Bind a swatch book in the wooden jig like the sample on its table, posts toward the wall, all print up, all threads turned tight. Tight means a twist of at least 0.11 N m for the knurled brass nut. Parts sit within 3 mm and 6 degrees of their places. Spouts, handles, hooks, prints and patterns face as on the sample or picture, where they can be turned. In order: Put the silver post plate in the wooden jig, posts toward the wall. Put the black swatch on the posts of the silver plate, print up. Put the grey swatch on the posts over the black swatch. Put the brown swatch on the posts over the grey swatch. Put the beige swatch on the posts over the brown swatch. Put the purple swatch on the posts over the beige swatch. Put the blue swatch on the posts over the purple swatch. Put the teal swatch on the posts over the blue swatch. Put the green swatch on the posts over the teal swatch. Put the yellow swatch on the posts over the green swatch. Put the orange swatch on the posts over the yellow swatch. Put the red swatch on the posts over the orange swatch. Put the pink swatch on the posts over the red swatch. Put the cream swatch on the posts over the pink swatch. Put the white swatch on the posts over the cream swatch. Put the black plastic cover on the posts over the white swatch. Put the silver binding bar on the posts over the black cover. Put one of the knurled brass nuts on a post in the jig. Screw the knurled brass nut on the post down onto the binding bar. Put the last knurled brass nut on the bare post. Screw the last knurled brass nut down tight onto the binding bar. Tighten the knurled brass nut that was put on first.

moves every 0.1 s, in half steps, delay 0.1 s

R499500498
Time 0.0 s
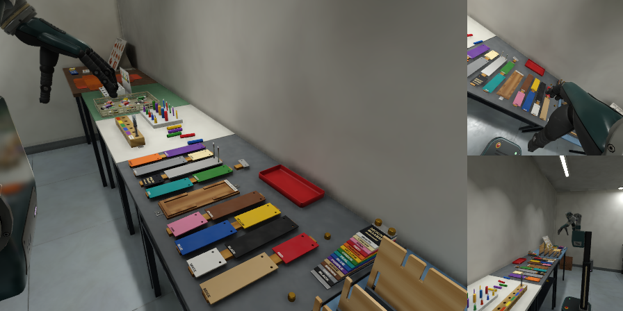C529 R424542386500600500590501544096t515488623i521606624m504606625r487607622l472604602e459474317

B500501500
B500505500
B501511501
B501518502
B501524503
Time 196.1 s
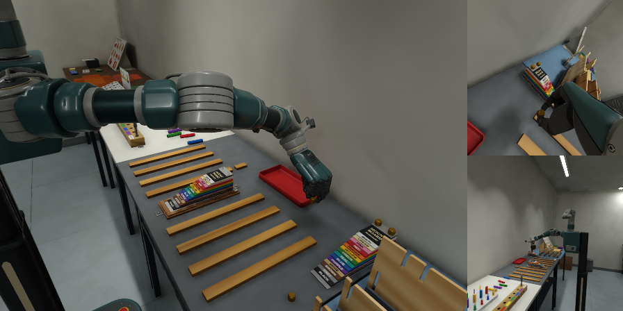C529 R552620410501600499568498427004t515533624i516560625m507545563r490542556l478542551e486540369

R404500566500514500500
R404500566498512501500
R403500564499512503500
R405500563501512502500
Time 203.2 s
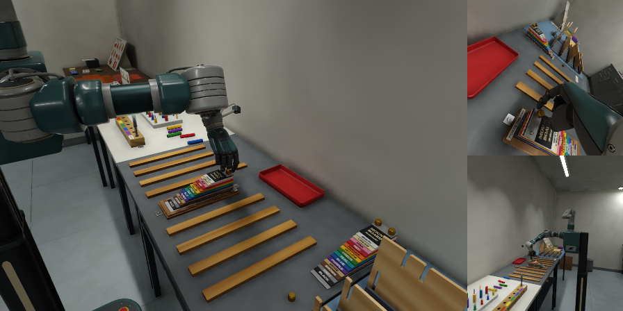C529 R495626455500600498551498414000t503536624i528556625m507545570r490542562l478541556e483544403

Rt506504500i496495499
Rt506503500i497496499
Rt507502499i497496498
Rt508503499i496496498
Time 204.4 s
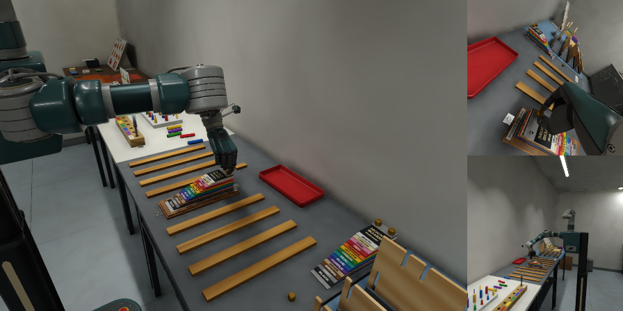C529 R495626455500600498552499414006t515531625i516560625m507545570r490542562l478541556e483544403

Rt496498500i503503500
Rt491501500i509500500
Rt487505500i512496500
Rt489506500i510494500
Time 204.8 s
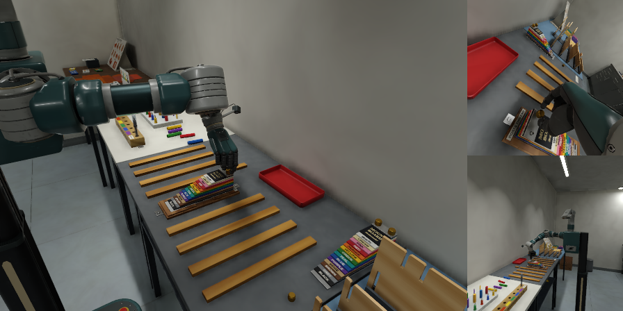C529 R495626455500600498551498414010t509529625i522563625m507545570r490542562l478541556e483544403

Rt496507499i504493499
Rt503508499i498492498
Rt507508499i495492498
Rt507505500
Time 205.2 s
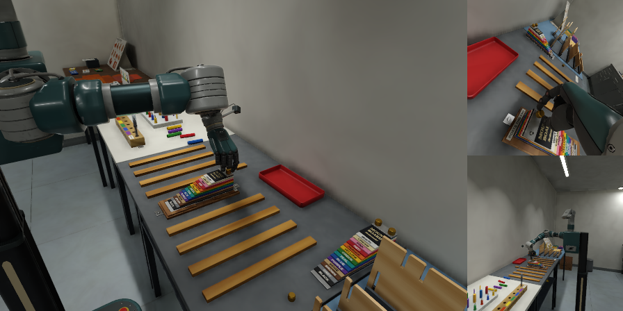C529 R495626455500600498551498414000t504538624i527555624m507545570r490542562l478541556e483544403

Rt506503500i497496499
R496500501i496496498
Rt507503499i496497498
Rt508503499i496496498
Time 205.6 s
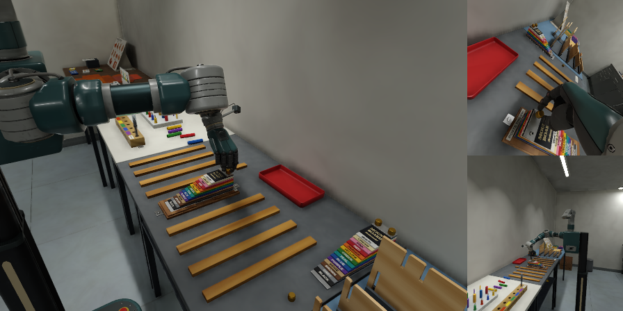C529 R495625455500600498551498414000t505537624i525555625m507545570r490542562l478541556e483544403

Rt508503498i495496498
Rt508504498
Rt508505498i496495498
Rt507506498
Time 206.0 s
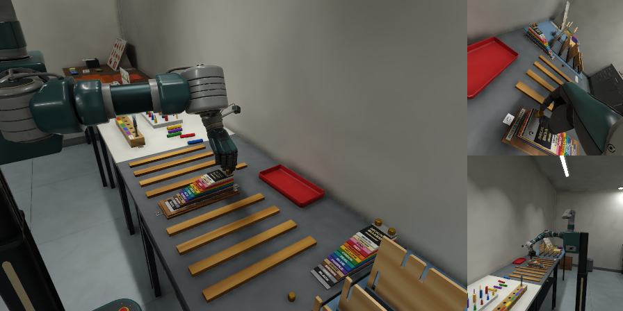C529 R495626455500600498551498414002t510534624i519558625m507545570r490542562l478541556e483544403

Rt504499500i498501500
Rt503497500i499504500
Rt502495500i499505500
Rt499497500i501504500
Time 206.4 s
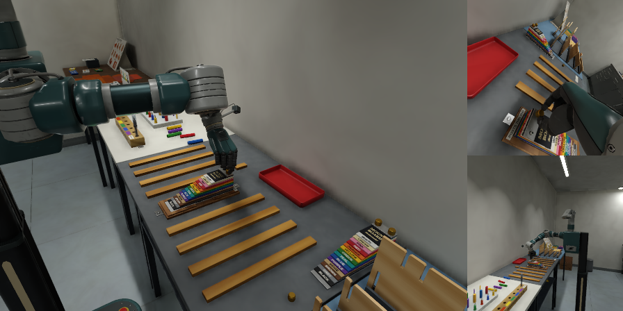C529 R495626455500600498552499414007t514530624i516560625m507545570r490542562l478541556e483544403

Rt493499500i506501500
Rt488504500i511497500
Rt488507500i511494500
Rt494507500i507494500
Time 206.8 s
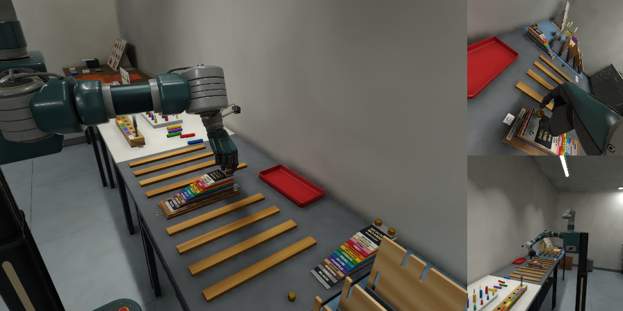C529 R495626455500600498551499414010t508529624i522562625m507545570r490542562l478541556e483544403

Rt500507499i500493499
Rt505508499i496492498
Rt506507499i495492498
Rt506503500i496495499
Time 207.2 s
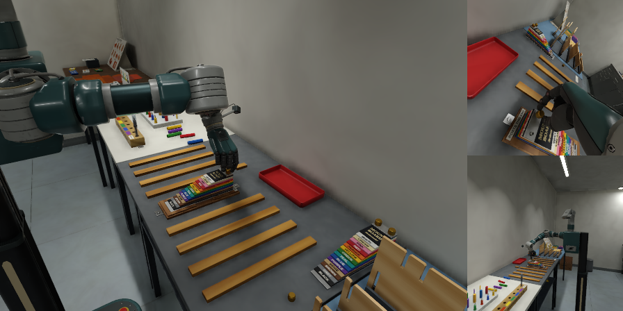C529 R495626455500600498551498414000t504538624i527555625m507545570r490542562l478541556e483544403

Rt506502500i497496499
Rt507502500i497497498
Rt507502499i496497498
Rt508503499i495496498
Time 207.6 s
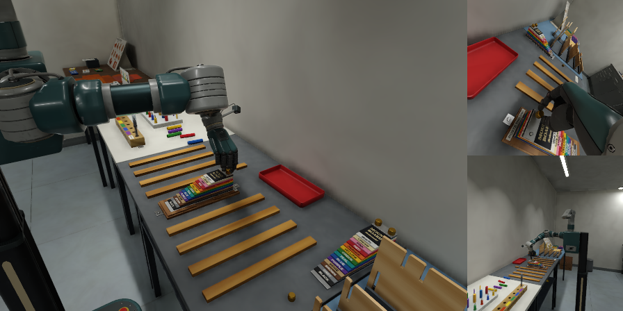C529 R495625455500600498551498414000t506537624i523556625m507545570r490542562l478541556e483544403

Rt508503499i495496498
Rt509504499i496495498
hold
Rt507507498i499495498
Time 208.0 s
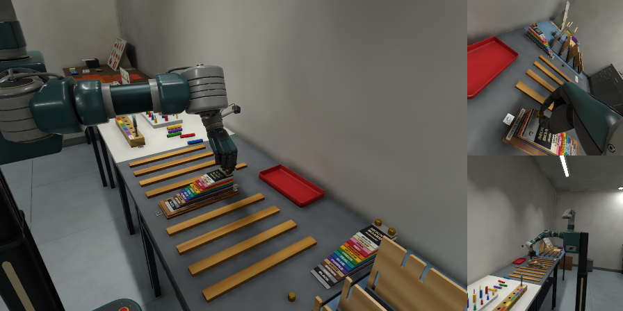C529 R495625455500600498552499414003t510533624i517558625m507545570r490542562l478541556e483544403

Rt504498500i499503500
Rt503495500i499506500
Rt502496500
Rt496498499i504503500
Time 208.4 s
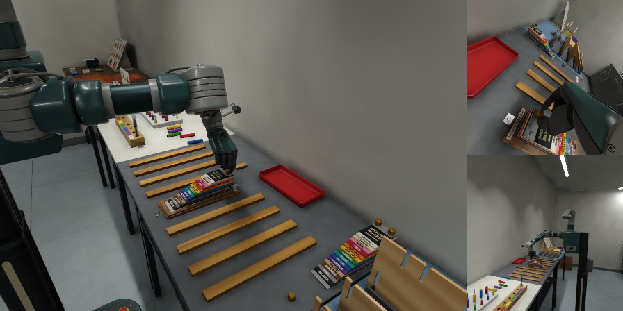C529 R495626455500600498552499414009t515529625i515561625m507545570r490542562l478541556e483544403

Rt490502500i510499500
Rt487506500i512495500
Rt491507500i509493500
Rt497507499i502493499
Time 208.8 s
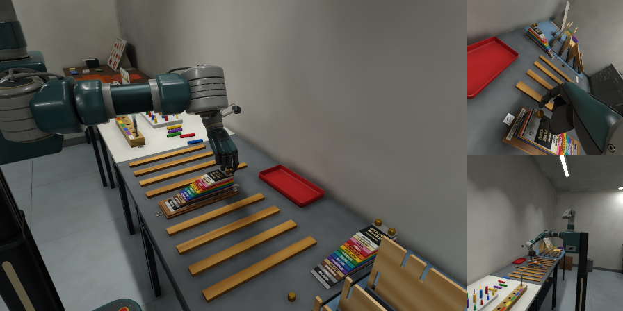C529 R495626455500600498551498414006t504531625i527560625m507545570r490542562l478541556e483544403

Rt503508499i497492498
Rt506508499i495492498
Rt506504500i496495499
Rt506502500
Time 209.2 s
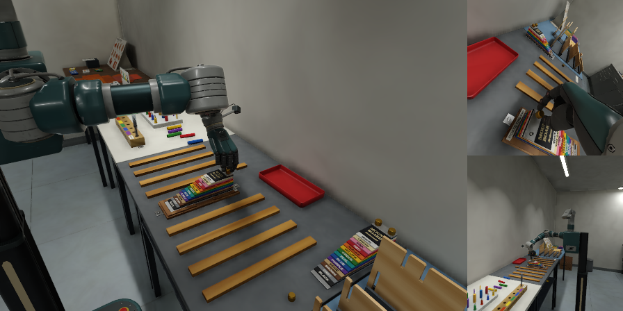C529 R495626455500600498551498414000t504539624i526554625m507545570r490542562l478541556e483544403

Rt506502500i497497499
Rt507502499i496497498
Rt508502499i496497498
Rt508503499i495496498
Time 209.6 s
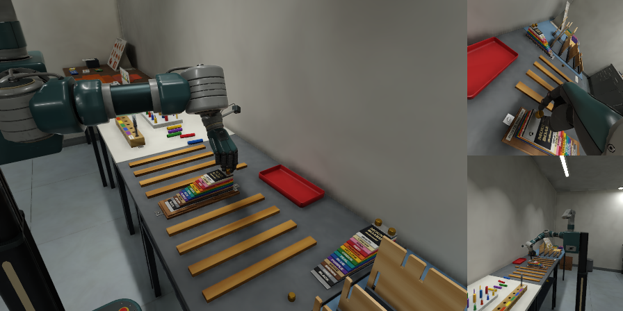C529 R495625455500600498551498414000t507536624i522556625m507545570r490542562l478541556e483544403

Rt509504498i496496498
Ri496495498
Rt507506498
Rt504499500i499502500
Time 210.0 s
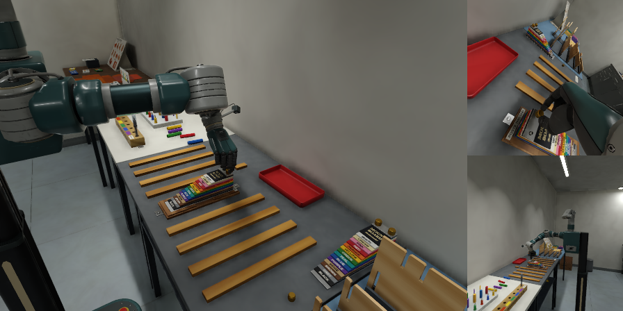C529 R495625455500600498552499414003t512533624i517558625m507545570r490542562l478541556e483544403

Rt503496500i499505500
Rt503495500i500506500
Rt498497500i502504500
Rt492500500i507500500
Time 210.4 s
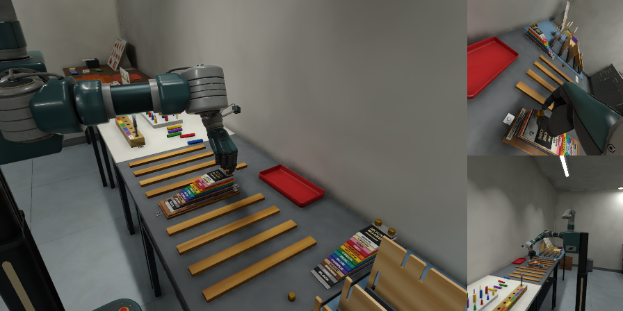C529 R495626455500600498552499414010t515529624i516563625m507545570r490542562l478541556e483544403

Rt487504500i511496500
Rt489507500i511494500
Rt495507500i506494500
Rt502508500i499493499
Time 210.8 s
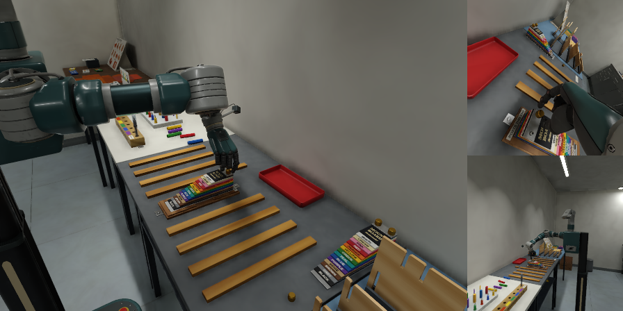C529 R495626455500600498551498414004t502533624i528559625m507545570r490542562l478541556e483544403

Rt506508499i495492498
Rt507505500
hold
Rt506502500i497496499
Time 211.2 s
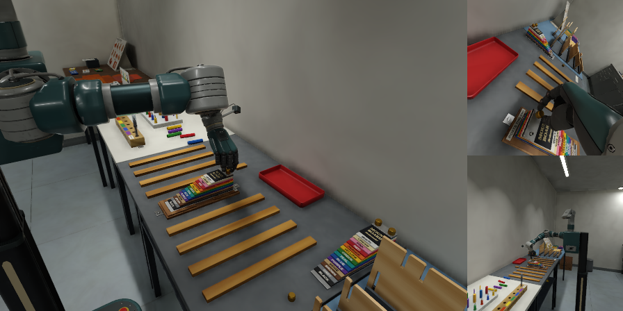C529 R495626455500600498551498414000t505538624i526555625m507545570r490542562l478541556e483544403

Rt506502499i496497498
Rt507502499i495497498
Rt508503499i495496498
Rt509504498i496496498
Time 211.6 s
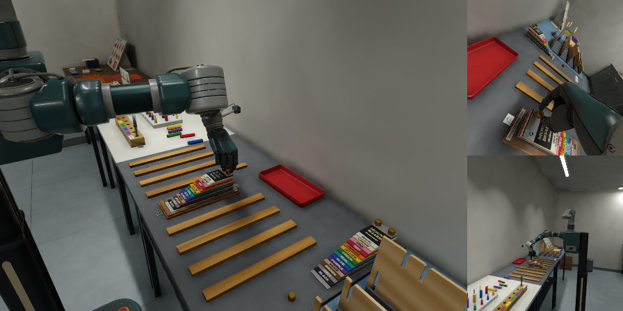C529 R495626455500600498551498414000t508535624i521557625m507545570r490542562l478541556e483544403

Ri496496498
Rt508506498
Rt505499500i498501500
Rt503497500i499504501
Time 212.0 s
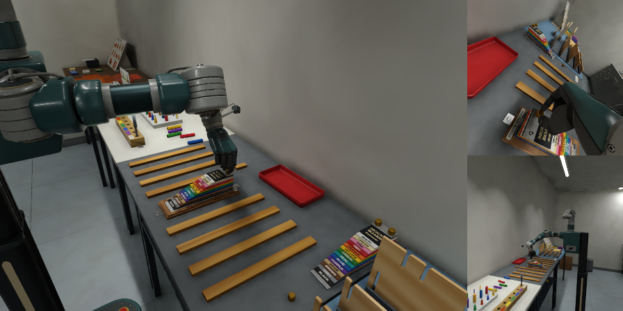C529 R495626455500600498552499414003t513533624i516558624m507545570r490542562l478541556e483544403

Rt503495500i499506501
Rt500497500i500504500
Rt494499500i505502500
Rt489503500i511498500
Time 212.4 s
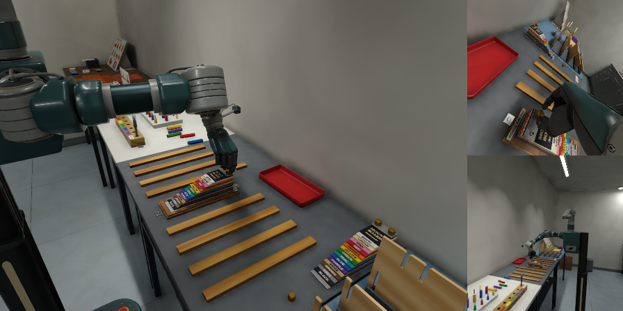C529 R495626455500600498551499414010t515528624i516563625m507545570r490542562l478541556e483544403

Rt487506500i512495500
Rt492507500i508493500
Rt499507500i501493499
Rt505508499i496492498
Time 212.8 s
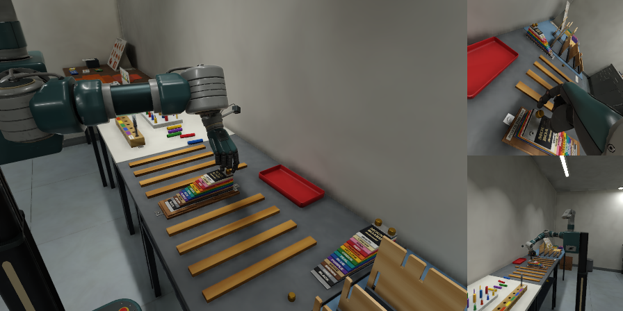C529 R495626455500600498551498414002t502534624i529558625m507545570r490542562l478541556e483544403

Rt507508499i495492498
Rt506504500i496495499
Rt506502500i497496499
Rt506502499i497496498
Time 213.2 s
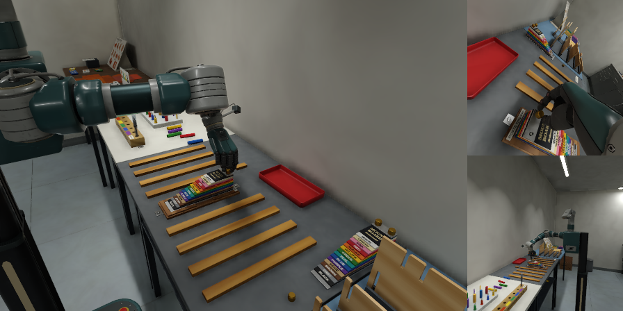C529 R495625455500600498551498414000t505538624i525555625m507545570r490542562l478541556e483544403

Rt507502499i496497498
Rt508503499i496497498
Rt508503499i495496498
Rt509504498i496496498
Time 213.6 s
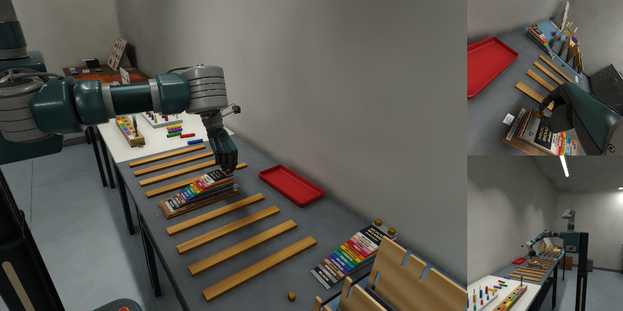C529 R495626455500600498551498414001t508535624i521557625m507545570r490542562l478541556e483544403

Ri497495498
Rt507506498
Rt504498500i499502500
Rt503495500i499506500
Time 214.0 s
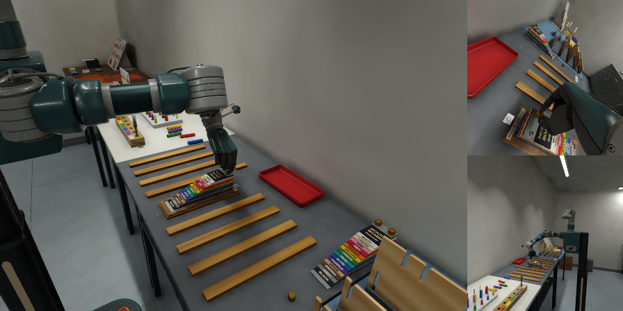C529 R495626455500600498552499414003t513533624i516558625m507545570r490542562l478541556e483544403

hold
Rt497498500i503504500
Rt490501500i508499500
Rt487505500i512495500
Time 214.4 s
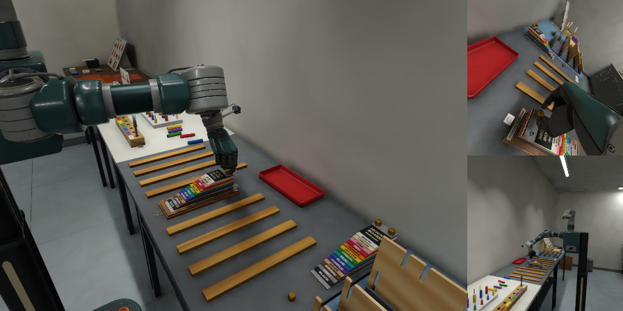C529 R495626455500600498551499414011t513528624i518563625m507545570r490542562l478541556e483544403

Rt489506500i510494500
Rt496507500i504494500
Rt503508500i498493499
Rt507508499i495492498
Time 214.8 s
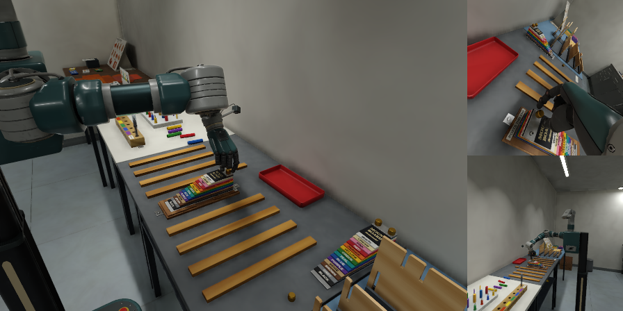C529 R495626455500600498551498414001t502535624i528557625m507545570r490542562l478541556e483544403

Rt507505500
Ri497496499
Rt506502500i497496499
Rt507502499i496497498
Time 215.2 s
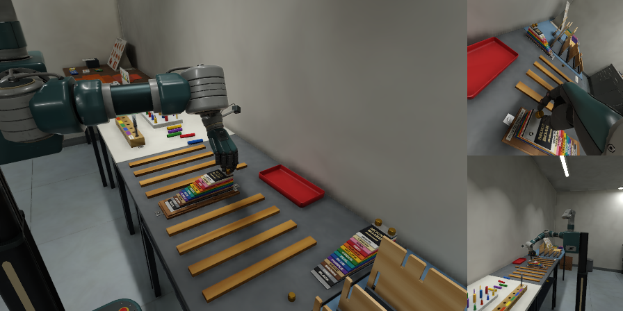C529 R495625455500600498551498414000t505538624i525555625m507545570r490542562l478541556e483544403

Rt507502499i495497498
Rt508503499i495496498
Rt508504498i495496498
Rt509505498
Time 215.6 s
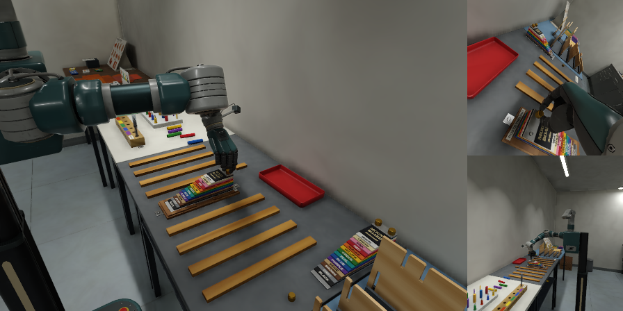C529 R495625455500600498551498414001t509534624i519557625m507545570r490542562l478541556e483544403

hold
Rt505499500i499502500
Rt503496500i499505500
Rt503495500i499506500
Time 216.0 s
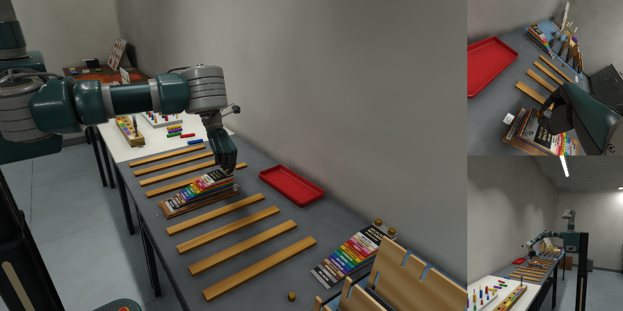C529 R495626455500600498552499414005t514532624i516559625m507545570r490542562l478541556e483544403

Rt499497500i501504500
Rt493500500i506501500
Rt488504500i511497500
Rt488506500i511494500
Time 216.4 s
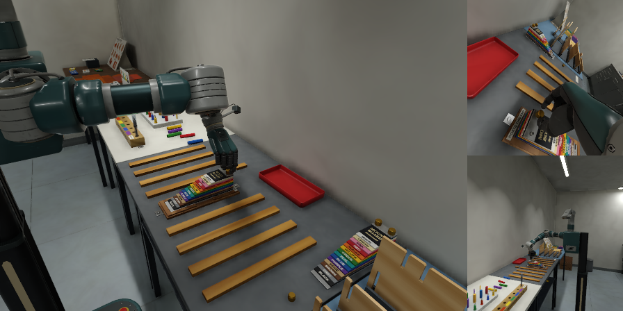C529 R495626455500600498551499414010t511529624i520563625m507545570r490542562l478541556e483544403

Rt493507500i506493500
Rt500507499i500493499
Rt505508499i496492498
Rt507507499i496493498
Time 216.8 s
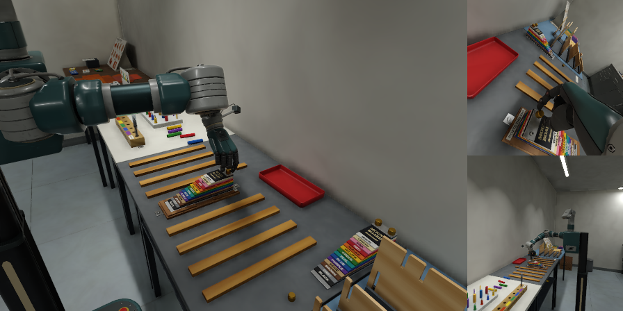C529 R495626455500600498551498414000t503537624i527555624m507545570r490542562l478541556e483544403

Rt506503500i497495499
Rt506502500i497497499
Rt506502500i496497499
Rt507502499i496497498
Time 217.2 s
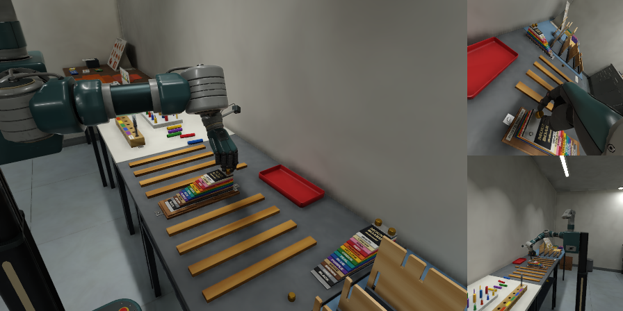C529 R495625455500600498551498414000t506538624i524555625m507545570r490542562l478541556e483544403

Rt508502499i496497498
Rt509503499i496496498
Ri495496498
Rt508505498
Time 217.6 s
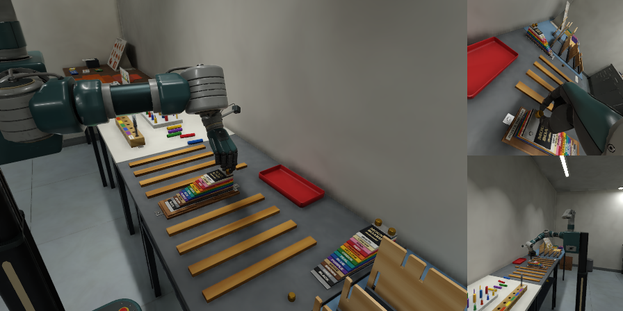C529 R495625455500600498551498414001t509535624i520557625m507545570r490542562l478541556e483544403

hold
Rt504497500i499503501
Rt503495500i499506500
Rt502495500i500506500
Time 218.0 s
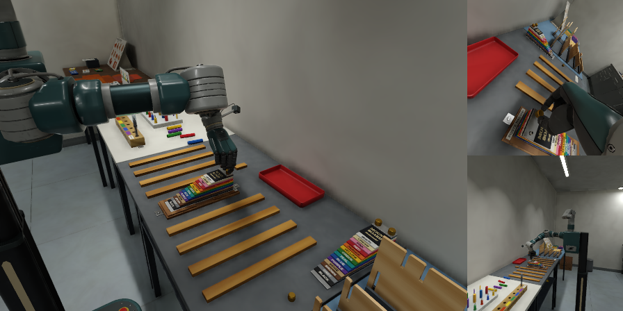C529 R495625455500600498552499414004t513533624i516558625m507545570r490542562l478541556e483544403

Rt496498500i504503500
Rt490502500i510499500
Rt487506500i512495500
Rt491507500i509493500
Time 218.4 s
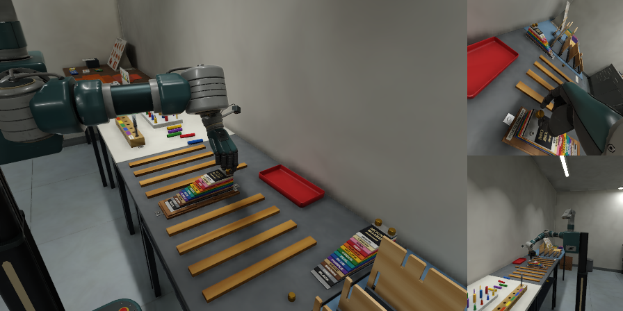C529 R495626455500600498551499414010t511529624i520563625m507545570r490542562l478541556e483544403

Rt497507500i502493500
Rt503507500i497493499
Rt506508499i495492498
Rt507504499i496495498
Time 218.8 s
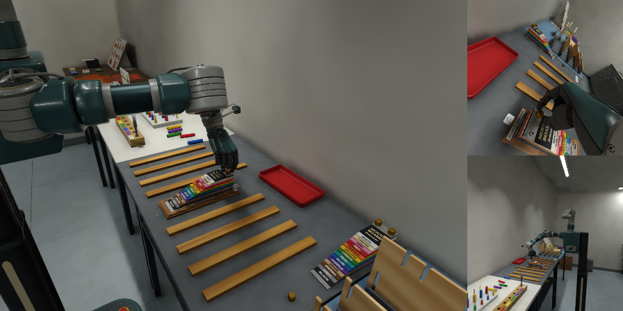C529 R495626455500600498551498414000t504538624i527555625m507545570r490542562l478541556e483544403

hold
Rt506502499i497497498
Rt506502499i496497498
Rt507502499i495497498
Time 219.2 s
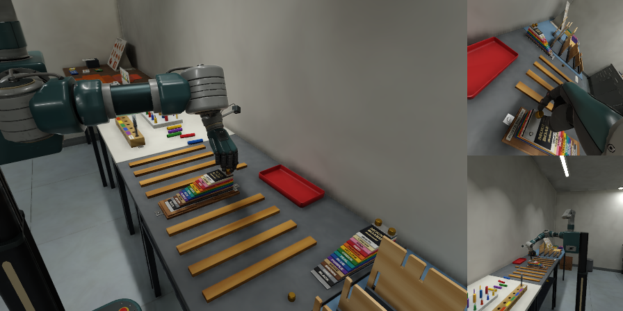C529 R495626455500600498551498414000t506537624i524555625m507545570r490542562l478541556e483544403

Rt508503499i495496498
Rt509504499i496496498
Ri497496499
Rt507506499
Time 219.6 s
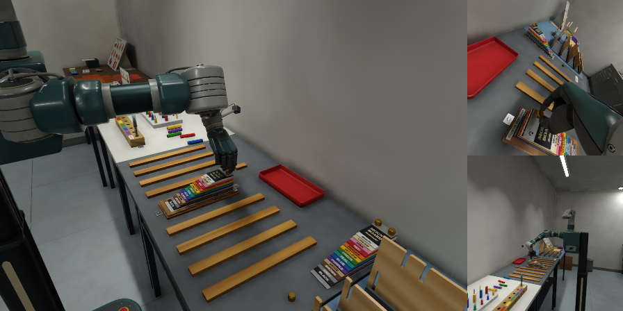C529 R495626455500600498552499414002t511534624i518557625m507545570r490542562l478541556e483544403

Rt504498500i498502500
Rt504495500i499505500
Rt503495500i499506500
Rt498497500i502504500
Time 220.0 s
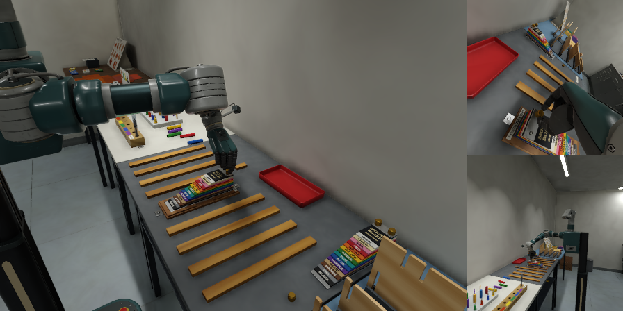C529 R495626455500600498552499414008t515530624i516561625m507545570r490542562l478541556e483544403

Rt492500500i508500500
Rt487504500i511496500
Rt488507500i511494500
Rt494507500i505493500
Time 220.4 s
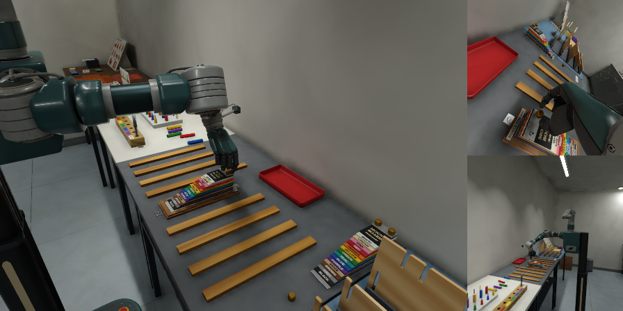C529 R495626455500600498551498414008t505530625i525561625m507545570r490542562l478541556e483544403

Rt502508499i499493499
Rt506508499i495492498
Rt508505499
hold
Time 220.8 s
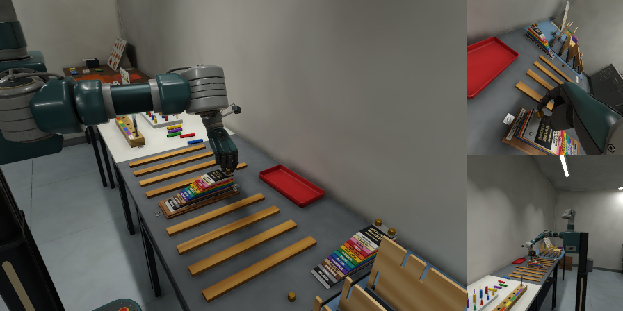C529 R495626455500600498551498414000t504539624i526554625m507545570r490542562l478541556e483544403

Ri497496499
Rt506502499i496497498
Rt507502499i496497498
Rt508502499i496497498
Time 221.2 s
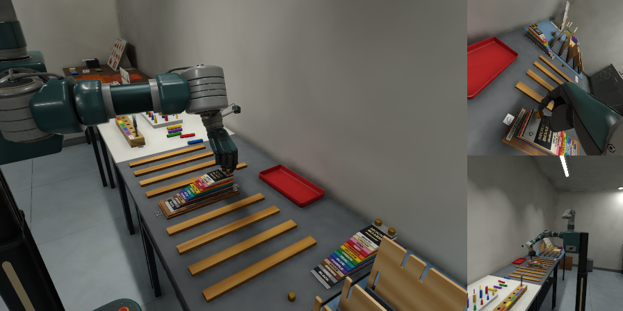C529 R495625455500600498551498414000t507537624i523556625m507545570r490542562l478541556e483544403

Rt508503499i495496498
Rt508504499
Rt508505498
Rt505499500i498502500
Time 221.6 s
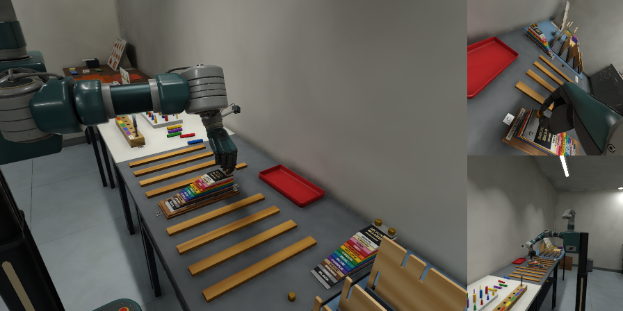C529 R495625455500600498552499414002t511534624i517557625m507545570r490542562l478541556e483544403

Rt504497500i499504500
Rt503495500i499506500
Rt500496500i500505500
Rt494498500i505502500
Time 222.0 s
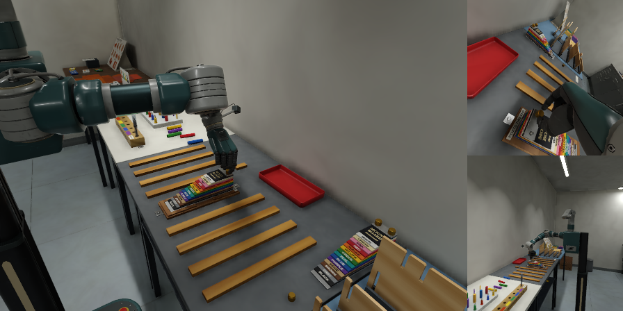C529 R495626455500600498552499414009t515529624i516562625m507545570r490542562l478541556e483544403

Rt489503500i510498500
Rt488506500i512494500
Rt492507500i508493500
Rt499507500i502493500
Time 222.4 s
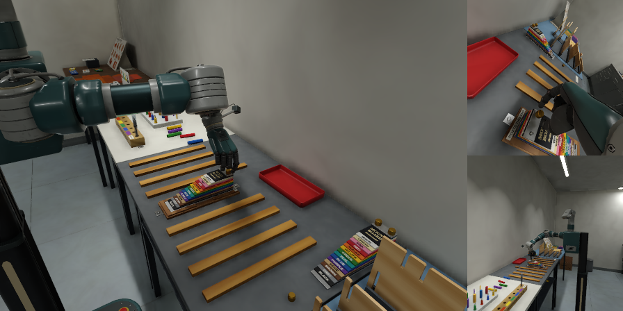C529 R495626455500600498551498414005t503532624i527560625m507545570r490542562l478541556e483544403

Rt504508500i496492499
Rt507508499i495492498
Rt506504500i496495499
Ri497496498
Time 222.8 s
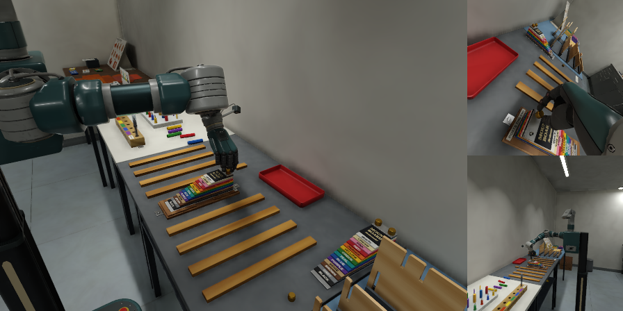C529 R495626455500600498551498414000t505539624i526554625m507545570r490542562l478541556e483544403

Rt506502499i496497498
Rt507502499i496497498
Rt508502498i496497498
Rt508503499i496497498
